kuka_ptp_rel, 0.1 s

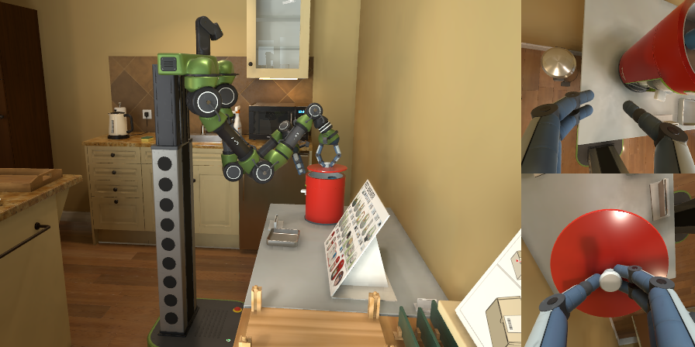R joints -28 33 107 -24 -105 -156, 581 0 260, 1 0 -100, -99 16 -1, 15, tips 0 -16 144, 12 16 146, -12 16 146. L joints 15 0 133 64 -109 103, 463 181 183, 36 -25 -90, -4 -97 25, 41, tips 0 29 145, 12 -28 147, -12 -29 146. Torso joints 618. Base. Camera 485 -1899 656, -10 97 -23, 99 11 1

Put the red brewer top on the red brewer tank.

R: PTP_REL {A1 -0.14, A2 -0.25, A3 0.15, A4 -0.08, A5 0.05, A6 0.13}
R: GRIP(0.0)
L: GRIP(40.8)
